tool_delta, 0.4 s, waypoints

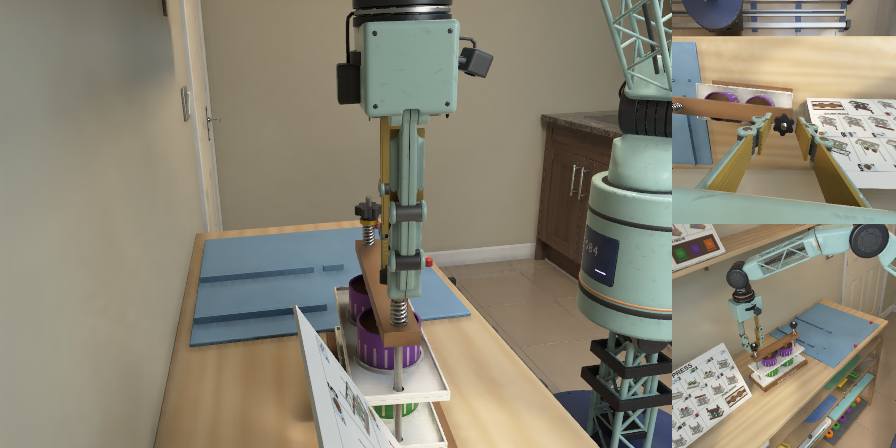R 61 228 540, 0 100 1, 4 1 -100, 48. Camera 486, -1 32 95, 100 3 0

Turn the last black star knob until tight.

R500500500500500500481
